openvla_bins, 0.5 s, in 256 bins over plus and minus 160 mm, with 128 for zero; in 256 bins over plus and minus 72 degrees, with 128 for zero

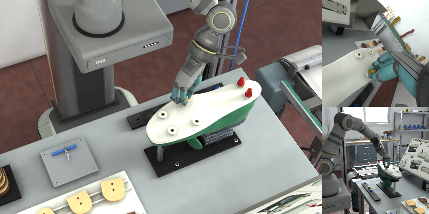R 59 -22 1279, -4 58 81, -72 55 -43, 7, tips 12 29 105, 20 47 106, 5 51 106. Base. Camera 1223, 5 -58 -81

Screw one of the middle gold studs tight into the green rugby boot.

128 129 128 126 154 164 0 128 128 128 128 128 128 128 128 128 128 128 128
